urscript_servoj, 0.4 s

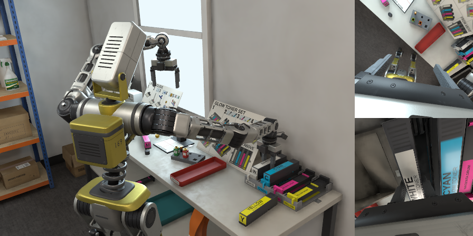R joints 57 47 -51 38 -114 81 -165, 505 -518 70, 0 0 -100, -50 -86 0, 39. L joints 130 1 -98 69 -50 98 -112, 399 -51 471, 0 0 -100, 0 -100 0, 110. Torso joints 464. Base. Camera -984 -777 901, 84 41 -36, 42 -91 -6
servoj([0.9941, 0.8235, -0.8873, 0.6658, -1.9847, 1.4174, -2.8730]) # right
rq_move(165) # right
servoj([2.2752, 0.0123, -1.7179, 1.2032, -0.8664, 1.7070, -1.9550]) # left
rq_move(0) # left
set_torso([0.464])
set_base([0.000, 0.000, 0.0000])

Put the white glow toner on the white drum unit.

servoj([0.9902, 0.8224, -0.8882, 0.6653, -1.9843, 1.4122, -2.8722]) # right
rq_move(137) # right
servoj([2.2759, 0.0132, -1.7174, 1.2039, -0.8661, 1.7074, -1.9547]) # left
set_base([0.000, 0.000, 0.0004])
